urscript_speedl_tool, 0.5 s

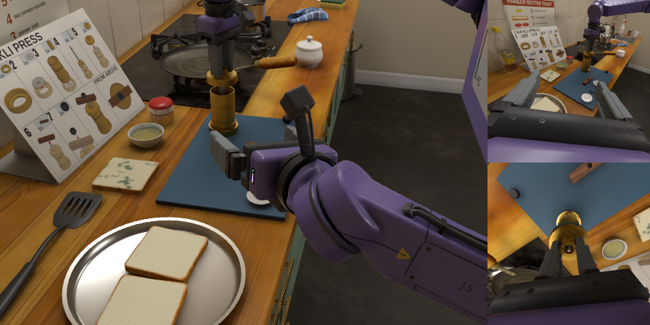R -53 442 1074, 0 100 -1, -61 0 -80, 27. L 12 329 555, -38 17 91, 92 13 36, 94. Base. Camera 616, 0 55 84, 100 1 0

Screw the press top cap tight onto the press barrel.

speedl(in_tool([0.000, -0.001, 0.025, 0.00, 0.00, 0.00]), a=5) # right
rq_move(255) # right
speedl(in_tool([0.000, 0.000, 0.000, 0.00, 0.00, 0.00]), a=5) # left
rq_move(0) # left
set_base([0.000, 0.000, 0.000])
